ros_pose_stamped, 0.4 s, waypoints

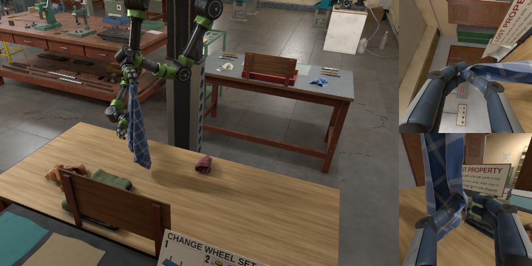R 648 21 992, 82 57 0, 57 -82 11, 21, tips 0 -19 145, 12 21 147, -12 18 147. L 643 81 1280, 74 67 6, 4 5 -100, 0, tips 0 0 143, 12 -5 148, -12 -1 145. Base. Camera 1743 806 1832, -80 -29 -53, -36 93 3
right_pose: {position: {x: 0.6484, y: 0.0211, z: 0.9918}, orientation: {x: -0.661, y: -0.248, z: -0.687, w: 0.174}}
right_gripper: {position: 0.0210}
right_thumb: {thumb_x: 0.0000, thumb_y: -0.0187, thumb_z: 0.1454}
right_index: {index_x: 0.0115, index_y: 0.0206, index_z: 0.1467}
right_middle: {middle_x: -0.0115, middle_y: 0.0181, middle_z: 0.1468}
left_pose: {position: {x: 0.6432, y: 0.0810, z: 1.2805}, orientation: {x: -0.624, y: 0.281, z: -0.293, w: 0.667}}
left_gripper: {position: 0.0000}
left_thumb: {thumb_x: 0.0000, thumb_y: 0.0001, thumb_z: 0.1433}
left_index: {index_x: 0.0115, index_y: -0.0053, index_z: 0.1484}
left_middle: {middle_x: -0.0115, middle_y: -0.0015, middle_z: 0.1455}
base: {forward: 0.0000, left: 0.0000, turn_left: 0.000}

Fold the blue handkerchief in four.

right_gripper: {position: 0.0057}
right_thumb: {thumb_x: 0.0000, thumb_y: -0.0108, thumb_z: 0.1454}
right_index: {index_x: 0.0115, index_y: 0.0134, index_z: 0.1469}
right_middle: {middle_x: -0.0115, middle_y: 0.0092, middle_z: 0.1469}
left_pose: {position: {x: 0.6432, y: 0.0809, z: 1.2805}, orientation: {x: -0.624, y: 0.281, z: -0.293, w: 0.667}}
left_thumb: {thumb_x: 0.0000, thumb_y: -0.0242, thumb_z: 0.1267}
left_index: {index_x: 0.0115, index_y: 0.0213, index_z: 0.1329}
left_middle: {middle_x: -0.0115, middle_y: 0.0189, middle_z: 0.1338}
